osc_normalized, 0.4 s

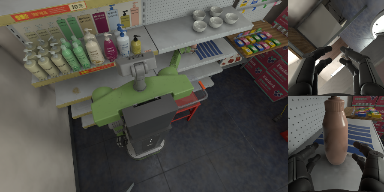R 591 -791 801, 31 -87 -38, -94 -33 0, 90, tips 19 -53 146, 18 53 147, -18 53 146, -18 -53 147. L -67 234 452, -97 14 -19, 4 -71 -71, 20, tips 18 18 146, 18 -18 147, -18 -18 147, -18 18 147. Base. Camera -327 108 1863, 44 -16 -88, -35 -94 0

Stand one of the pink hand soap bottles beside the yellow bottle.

[0.039, -0.102, -0.008, 0.000, 0.000, 0.000, -0.44, 0.000, 0.000, 0.000, 0.000, 0.000, 0.000, 0.000, 0.000, 0.000, 0.000, 0.000, 0.000, 0.000, 0.000, 0.000, 0.000, 0.000, 0.000, 0.69, 0.000, 0.000, 0.000, 0.000, 0.000, 0.000, 0.000, 0.000, 0.000, 0.000, 0.000, 0.000, 0.000, 0.000, 0.000]
